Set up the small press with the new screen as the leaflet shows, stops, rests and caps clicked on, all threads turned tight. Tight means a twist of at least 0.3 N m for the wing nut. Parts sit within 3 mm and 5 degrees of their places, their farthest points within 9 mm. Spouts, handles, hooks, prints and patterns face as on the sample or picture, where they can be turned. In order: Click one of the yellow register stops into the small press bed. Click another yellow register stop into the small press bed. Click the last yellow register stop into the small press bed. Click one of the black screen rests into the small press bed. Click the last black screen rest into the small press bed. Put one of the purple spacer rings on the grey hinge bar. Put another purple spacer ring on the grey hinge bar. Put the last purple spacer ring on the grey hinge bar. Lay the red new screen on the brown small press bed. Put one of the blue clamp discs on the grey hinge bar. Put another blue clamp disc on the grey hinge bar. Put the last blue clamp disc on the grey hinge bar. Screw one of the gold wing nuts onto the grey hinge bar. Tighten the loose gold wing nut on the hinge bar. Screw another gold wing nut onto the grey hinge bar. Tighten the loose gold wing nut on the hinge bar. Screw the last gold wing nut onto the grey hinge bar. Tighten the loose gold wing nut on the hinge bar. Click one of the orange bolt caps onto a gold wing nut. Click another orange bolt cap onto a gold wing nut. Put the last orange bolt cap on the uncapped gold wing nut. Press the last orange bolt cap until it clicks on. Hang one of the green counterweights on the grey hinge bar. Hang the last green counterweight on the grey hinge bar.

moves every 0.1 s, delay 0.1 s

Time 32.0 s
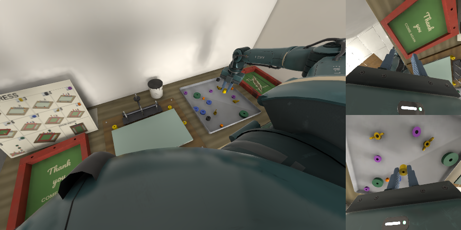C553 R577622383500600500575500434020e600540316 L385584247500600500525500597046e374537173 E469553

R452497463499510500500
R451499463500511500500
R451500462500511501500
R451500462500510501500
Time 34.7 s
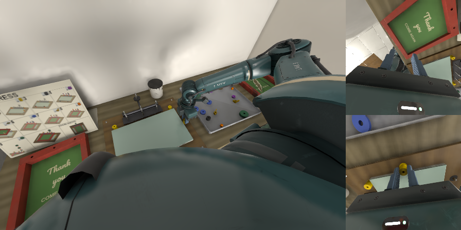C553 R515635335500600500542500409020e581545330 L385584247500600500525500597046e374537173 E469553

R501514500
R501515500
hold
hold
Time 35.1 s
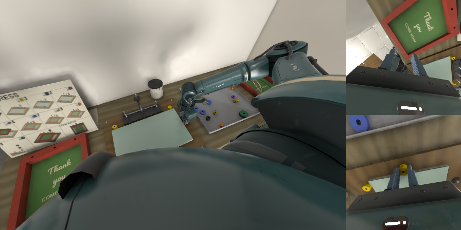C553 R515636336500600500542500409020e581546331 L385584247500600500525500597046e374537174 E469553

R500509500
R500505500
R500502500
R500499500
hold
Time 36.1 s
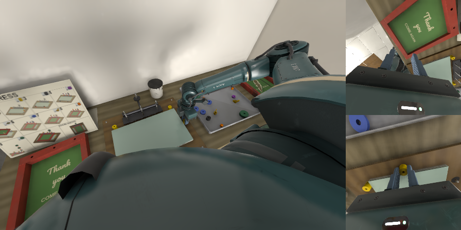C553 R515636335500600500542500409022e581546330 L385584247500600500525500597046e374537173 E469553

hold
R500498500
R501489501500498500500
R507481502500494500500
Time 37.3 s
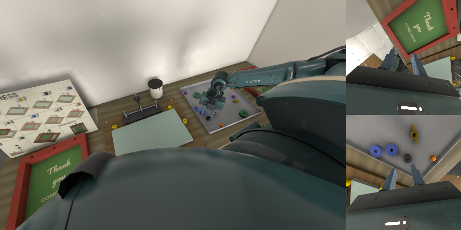C553 R548630343500600500594500465038e606541309 L385584247500600500525500597046e374537173 E469553

R504507501
hold
R500500500
hold
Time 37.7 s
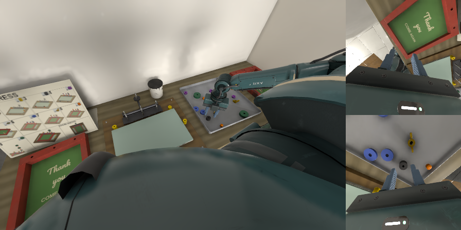C553 R550632343500600500595500467038e606541308 L385584247500600500525500597046e374537173 E469553

hold
R499510499
R499519498
R500521498
R500516499
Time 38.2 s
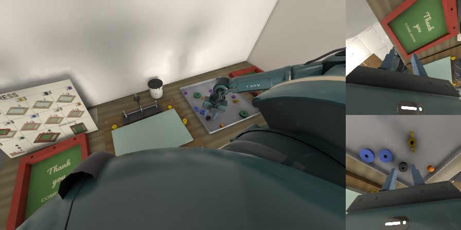C553 R550637343500600500595500467038e605542310 L385584247500600500525500597046e374537173 E469553

R500509500
hold
hold
hold
R500500500500500500461
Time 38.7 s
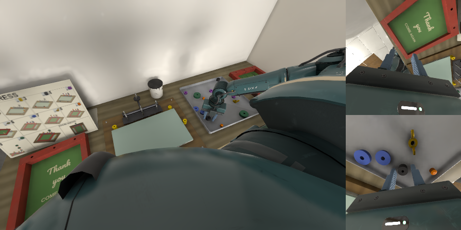C553 R550641343500600500594500467038e604543312 L385584247500600500525500597046e374537173 E469553

hold
hold
hold
hold
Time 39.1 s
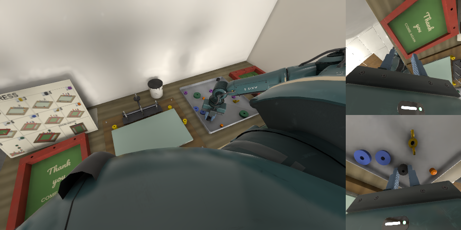C553 R550641343500600500594500467024e604543312 L385584247500600500525500597046e374537173 E469553

hold
R499495500
R499486500
R497473498500499500500
R492460493500496500500
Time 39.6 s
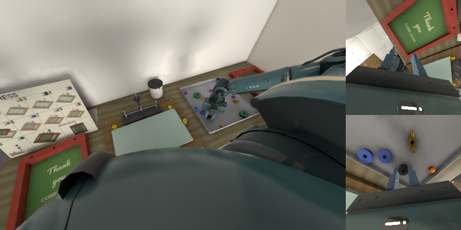C553 R549634342500600500595500468024e606541309 L385584247500600500525500597046e374537173 E469553

R480460484500494500500
R466471473500492500500
R456484465499490499500e483498523
R452493462499489500500e473498531
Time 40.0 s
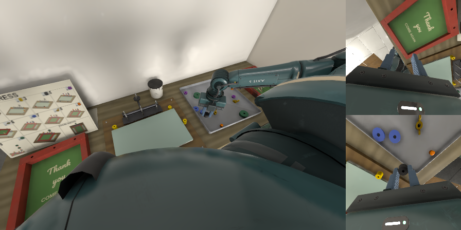C553 R536622332500600500598500479024e604540312 L385584247500600500525500597046e374537173 E469553

R452498462500488500500e465500535
R452500461500488500500e458503537
R451500461500488500500e448504538
R451501461499487501500e441507534
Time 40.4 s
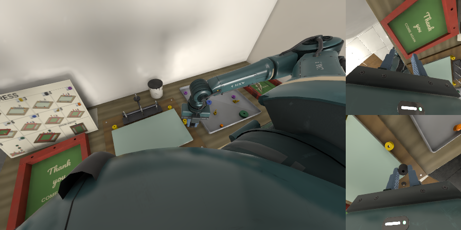C553 R516621316501600501600499497024e585541328 L385584247500600500525500597046e374537173 E469553

R451501461499487501500e436507530
R452500461500487501500
R452500460500487500500
R451500460500488500500
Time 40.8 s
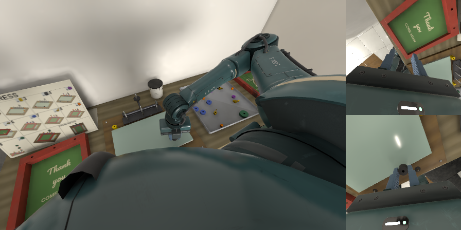C553 R495621299500600500599499516024e555545338 L385584247500600500525500597046e374537173 E469553

R451500460499488501500
R452500461499488501500
R453501462500489500500
R455502463500490500500e438505482
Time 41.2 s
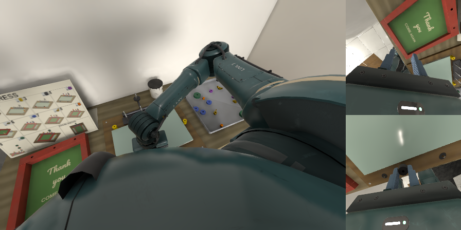C553 R475621282501600500594499533024e524550336 L385584247500600500525500597046e374537173 E469553

R460504467500492501500
R468507474500494501500
R478509482500496501500
R488511490
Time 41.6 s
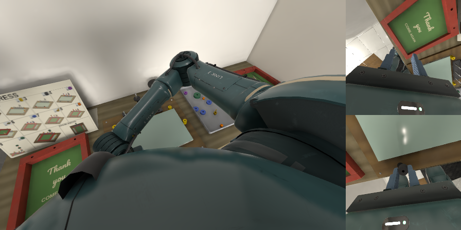C553 R460624271500600501591500542024e506553328 L385584247500600500525500597046e374537173 E469553

R495509496
hold
hold
hold
hold
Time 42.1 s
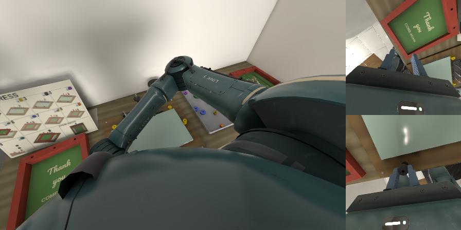C553 R459626270500600500591500542024e505555327 L385584247500600500525500597046e374537173 E469553

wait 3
R503507496
R506515493
R505519494
R502520498
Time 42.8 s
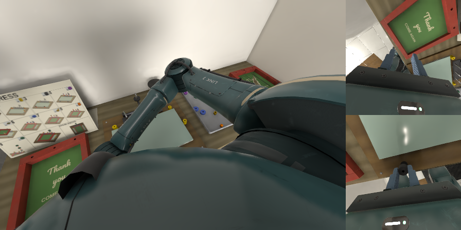C553 R461630268500600500591500542024e505558326 L385584247500600500525500597046e374537173 E469553

R500519500
R500518500
R500516500
R500514500
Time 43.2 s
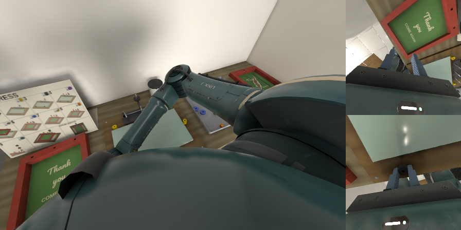C553 R461637268500600500591500542024e505561325 L385584247500600500525500597046e374537173 E469553

R501515501
hold
R501514500499500499500
hold
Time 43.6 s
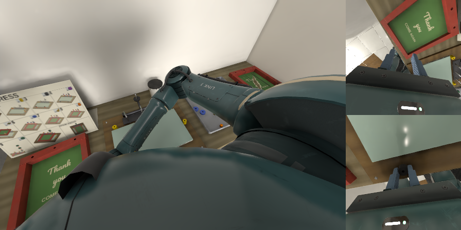C553 R460638268499600501591500542024e504561325 L385584247500600500525500597046e374537173 E469553

hold
R500509500
R500505500
R500502500
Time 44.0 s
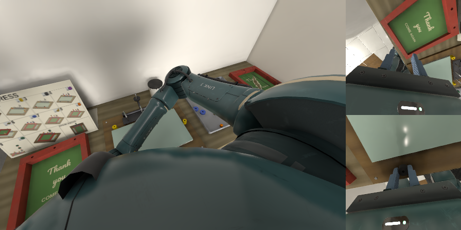C553 R460638268500600500591500542024e505561325 L385584247500600500525500597046e374537173 E469553

R500499500
hold
hold
R500499500500500500514
hold
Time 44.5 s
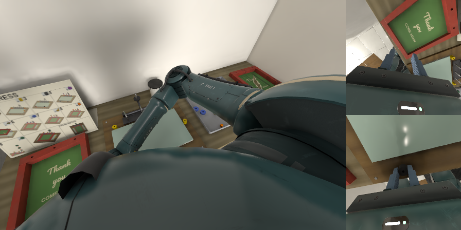C553 R461637268500600500591500542024e505561325 L385584247500600500525500597046e374537173 E469553

R500499500
hold
R500495500
R500485500
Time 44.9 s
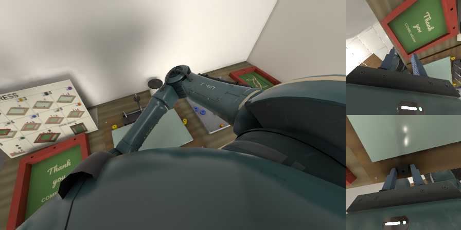C553 R461637267500600500591500542038e505560325 L385584247500600500525500597046e374537173 E469553

R502473506500505500500
R508463515500515500500
R515465530500524500500
R522477544499530500500
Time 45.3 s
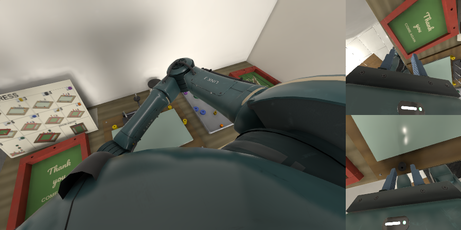C553 R463624272500600500596500528038e512553331 L385584247500600500525500597046e374537173 E469553

R526490553499533500500
R527497557500535500500
R527501557500537500500
R527502556500538500500
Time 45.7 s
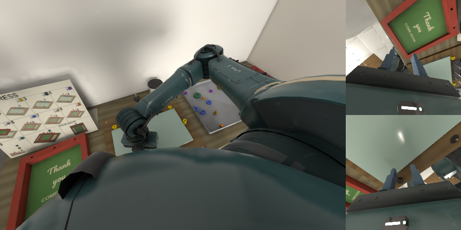C553 R472620292500600500599500485038e531550337 L385584247500600500525500597046e374537173 E469553

R528503556500539500500
R528502557500540500500
R528502556500541500500
R527502556501542500500
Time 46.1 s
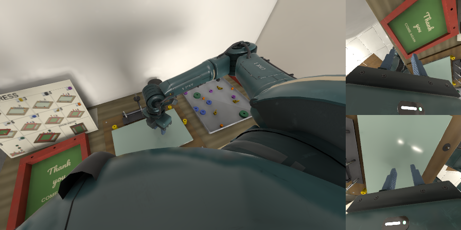C553 R486621319499600499569500427038e559549337 L385584247500600500525500597046e374537173 E469553

R527502556501542499500
R527502556500541500500e526495493
R528502556500541500500e520496494
R528501556501541500500e515498495
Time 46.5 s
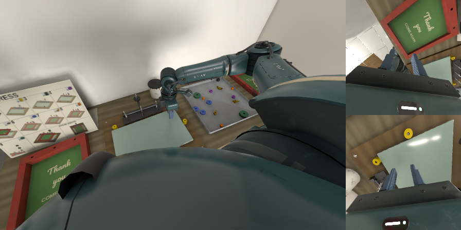C553 R497622343500600500513500401038e571548334 L385584247500600500525500597046e374537173 E469553

R527501556501540500500e509498497
R527502556500538500500
R527502556500537500500
R527502555501536500500
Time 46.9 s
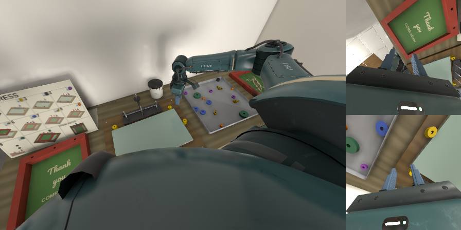C553 R508623365500600500461500408038e573547333 L385584247500600500525500597046e374537173 E469553

R526502554501533500500
R525502552501530500500
R522504546501525500500
R518508538500519500500
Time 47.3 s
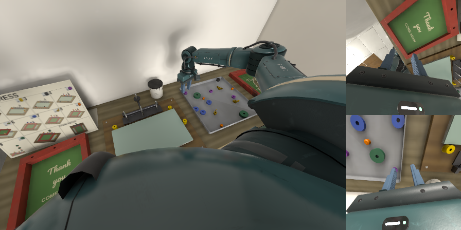C553 R519624388500600500421500438038e569549335 L385584247500600500525500597046e374537173 E469553

R512511526500512500500
R506512514501505499500
R502509506501501499500
R501505502
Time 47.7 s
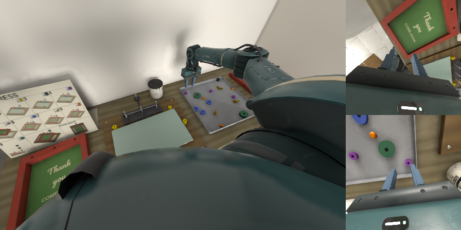C553 R525628400500600500410500456038e560552337 L385584247500600500525500597046e374537173 E469553

hold
hold
hold
hold
hold
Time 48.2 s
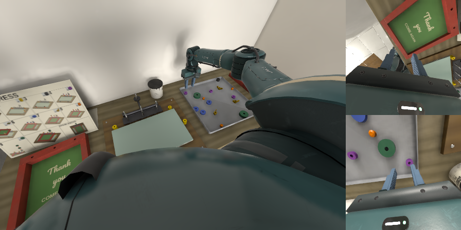C553 R525629400500600500410500456038e559553337 L385584247500600500525500597046e374537173 E469553

B500497499
B501493498
B502487497
B504482496
B504478495
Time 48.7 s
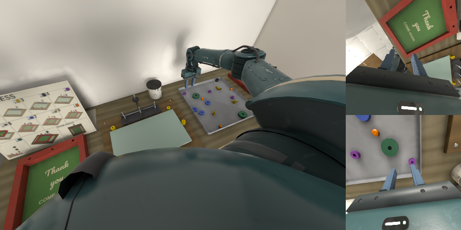C553 R525629400501600500410501456038e561553338 L385584247500600500525500597046e375537174 E469553

B505474494
B506471494
B506468493
B506465492
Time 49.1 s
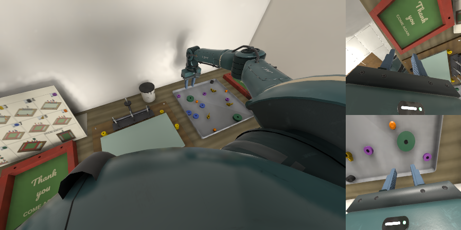C553 R525629400500600500410500456038e561553338 L385584247500600500525500597046e376537175 E469553

B507463492
B507463492
R500500501 B507463491
B507464491
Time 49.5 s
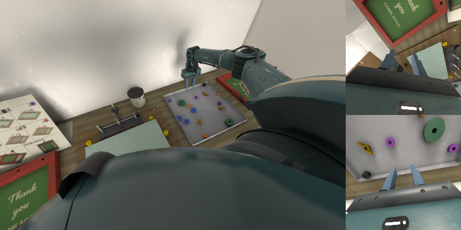C553 R525629400500600500410500456038e559553337 L385584247500600500525500597046e374537173 E469553

B507465492
B506467493
B506469493
B505473494
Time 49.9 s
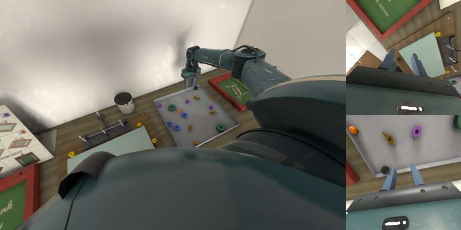C553 R525629400500600500410500456038e561553337 L385584247500600500525500597046e375537174 E469553

B504477495
B503481496
B503485496
B502490497
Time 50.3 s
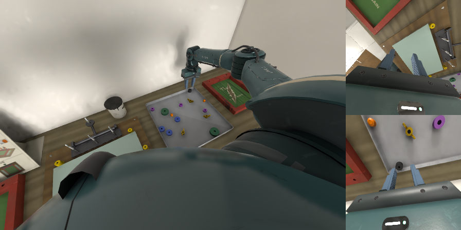C553 R525629401500600500410500456038e559553337 L385584247500600500525500597046e374537173 E469553

hold
hold
hold
hold
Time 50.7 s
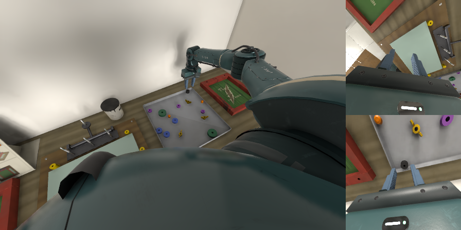C553 R525629401500600500410500456038e559553337 L385584247500600500525500597046e374537173 E469553

hold
hold
hold
R498504499
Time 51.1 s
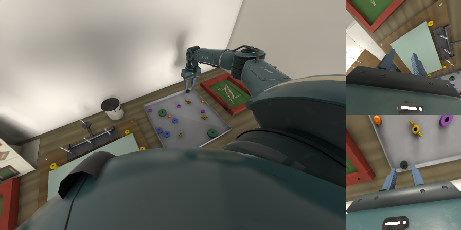C553 R525629401500600500410500456038e559553337 L385584247500600500525500597046e374537173 E469553

R497509499
R497510499
R498507500
R499504500
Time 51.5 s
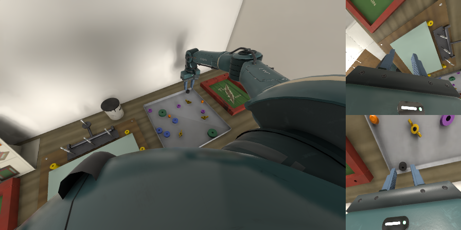C553 R524632400500600500410500456038e558555337 L385584247500600500525500597046e374537173 E469553

hold
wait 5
R499500500
hold
hold
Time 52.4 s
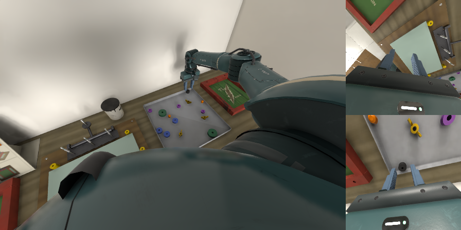C553 R524633400500600500410500456038e557555337 L385584247500600500525500597046e374537173 E469553

hold
R500505503
R500510506
R500514505
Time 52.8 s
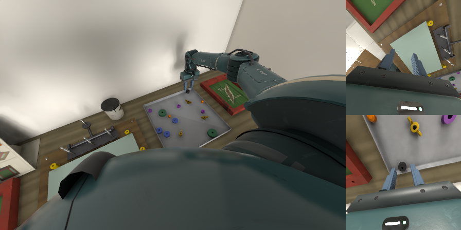C553 R524634401500600500410500456038e556555337 L385584247500600500525500597046e374537173 E469553

R500516502
R500515500
R500512500
R500507500
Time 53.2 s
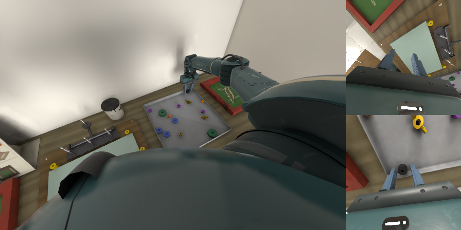C553 R524640402500600500410500456038e551559336 L385584247500600500525500597046e374537173 E469553

hold
R500500500
hold
R500499500500500500462
hold
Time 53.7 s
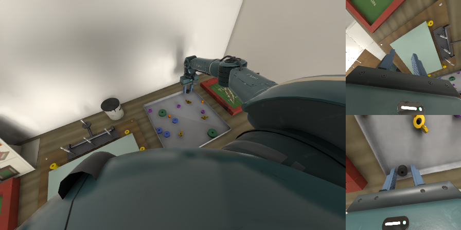C553 R524641402500600500410500456037e550560336 L385584247500600500525500597046e374537173 E469553

hold
hold
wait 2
R500499500
R500490500
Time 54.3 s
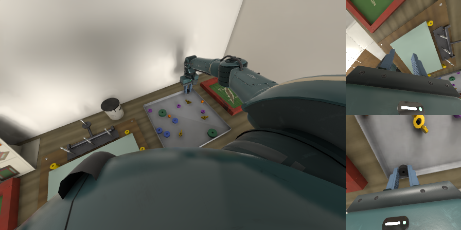C553 R524641402500600500410500456023e550560336 L385584247500600500525500597046e374537173 E469553

R499477499500498500500
R496461495500489500500
R491452488500479500500
R481456473500469500500
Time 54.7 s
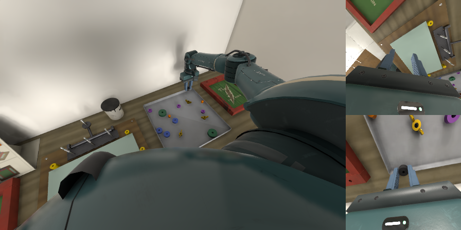C553 R523632401500600500414500450023e556555337 L385584247500600500525500597046e374537173 E469553

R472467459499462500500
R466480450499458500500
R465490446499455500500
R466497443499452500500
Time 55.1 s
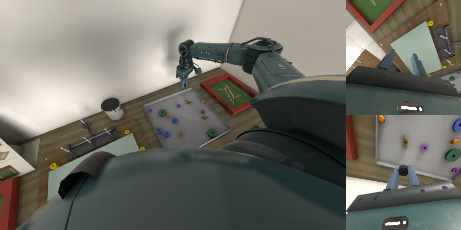C553 R513617386500600501451501413023e567547336 L385584247500600500525500597046e374537173 E469553

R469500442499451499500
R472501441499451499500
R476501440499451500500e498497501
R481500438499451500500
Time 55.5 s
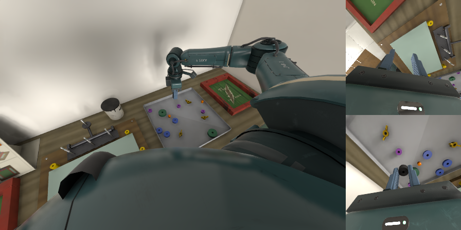C553 R498616358500600501529501404025e569546335 L385584247500600500525500597046e374537173 E469553

R485500438499450500500
R489500436499451499500
R494501435499452499500
R498501435499453500500
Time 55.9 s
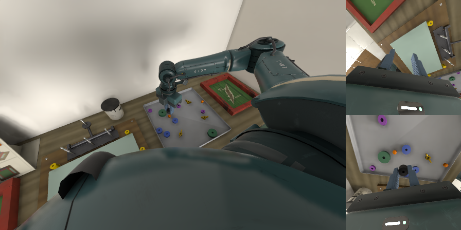C553 R493616330500600501586500449023e566546336 L385584247500600500525500597046e374537173 E469553

R501500435499455500500e486500504
R504500437500459499500
R505502440500464499500
R506505449499471500500
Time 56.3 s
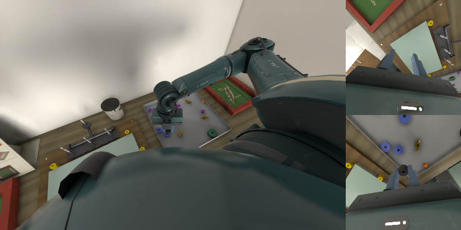C553 R494616303500600501599500511023e558548338 L385584247500600500525500597046e374537173 E469553

R505508460499478500500
R503511475500488500500
R502511487500496500500
R501507495
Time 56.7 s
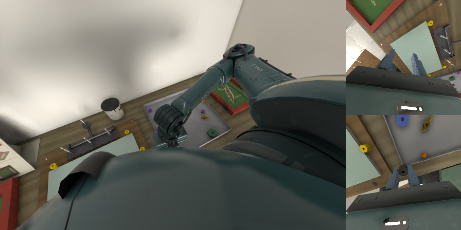C553 R496619288500600500593500538023e551552338 L385584247500600500525500597046e374537173 E469553

hold
hold
hold
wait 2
R500500500 B499504502
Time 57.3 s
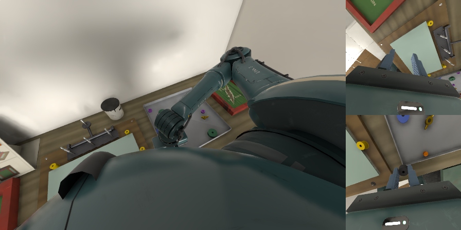C553 R496620287500600500593500538023e550553338 L385584247500600500525500597046e374537173 E469553

B497509505
B495516509
B493522512
B491527514
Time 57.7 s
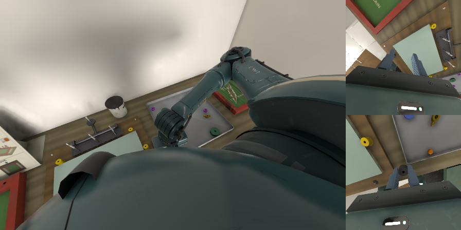C553 R496620287500600500593500538023e550553338 L385584247500600500525501597046e374537173 E469553

B490531516
B489533518
B488534519
B488534519
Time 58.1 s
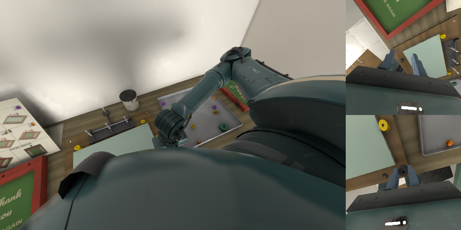C553 R496620287500600500593500538023e551553338 L385584247500600500525500597046e374537173 E469553

B489533518
B490530516
B492526514
B493521512
